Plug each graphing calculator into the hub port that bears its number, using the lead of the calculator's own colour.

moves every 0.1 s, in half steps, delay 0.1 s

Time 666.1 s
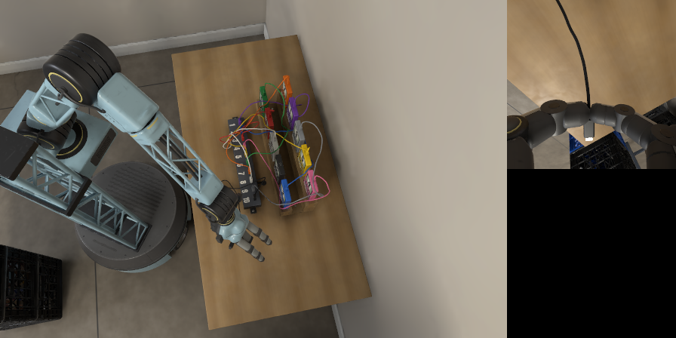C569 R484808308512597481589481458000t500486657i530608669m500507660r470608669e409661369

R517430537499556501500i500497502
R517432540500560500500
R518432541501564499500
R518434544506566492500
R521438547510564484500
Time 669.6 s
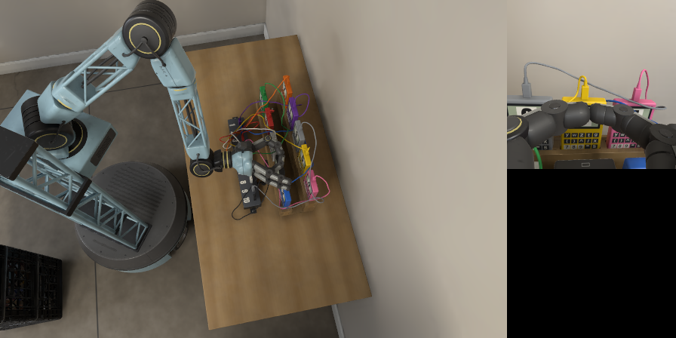C569 R525787374600498507507495400000t500487657i530606670m500506660r470605671e433686419

Ri500500499r500501499
R496500496t500502499i500499500m500497498
R486494483500508500500t500498500i500505497m500503499r500505497
R475488469500518506500t500490500i500513491m500513500r500513491
R466486458501532518500t500486502i500516488m500518500r500516488
R460486452501542530500t500488501m500515501r500511491
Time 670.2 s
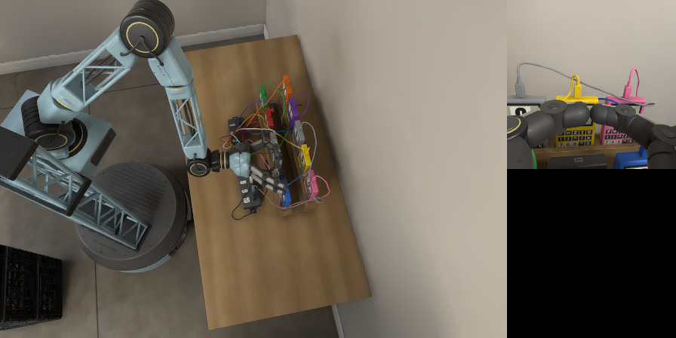C569 R522786370600500501501495400003t500484657i530613666m500510659r470612666e431684418

R462488456504544535500r500507495e407414520
R469492463508542537500e408422518
R475496466511538540500i500501499e411424493
R475498466514532542500t500499500e417426462
R475500466517524545500e425432439
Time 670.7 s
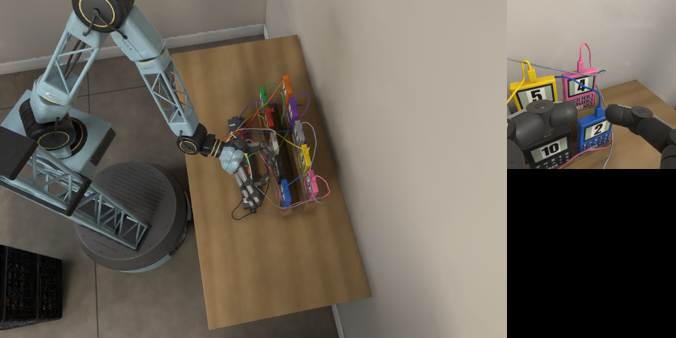C569 R512784358589530467466496406029t500473658i530624657m500525660r470625657e409663421

R479502470520514545500e439446436
R480506472521506544500
R480508472521502544500
R482510470521502544500
R482514470521502544500
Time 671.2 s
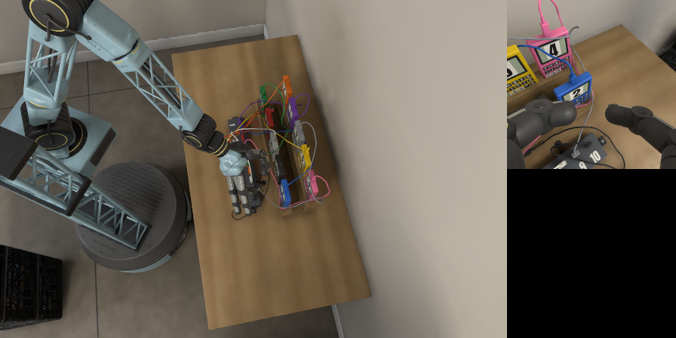C569 R506786350566567466456498410030t500472658i530624657m500525660r470625657e395650406

R482520470520500545500
R482526473520496545500
R482532473521488544500e541522448
R482538473518476544500e552532451
R482550476517464542500e561540445
